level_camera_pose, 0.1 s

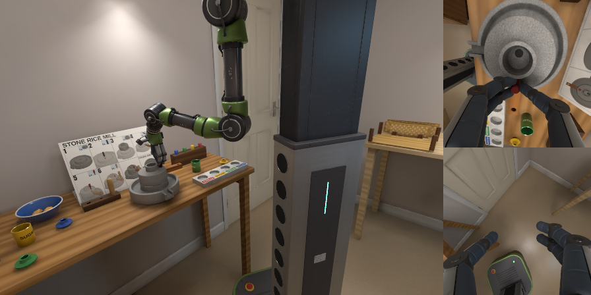R 484 262 1253, 3 87 50, 100 1 -8, 64, tips 0 -41 145, 12 40 147, -12 40 146. L -312 361 939, 7 100 -5, -68 8 73, 5, tips 0 11 145, 12 -10 146, -12 -12 146. Base. Camera 511, -2 31 95, 100 6 0
R621565563503587550600501492064t500500500i500500500m500500500 L422590485507600495432508573005t500500500i500500500m500500500 B500500500

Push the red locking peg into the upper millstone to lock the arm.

R621565563503586550600501492064m500501500 L422590485507600495432508573007t500502500i500498500m500499500
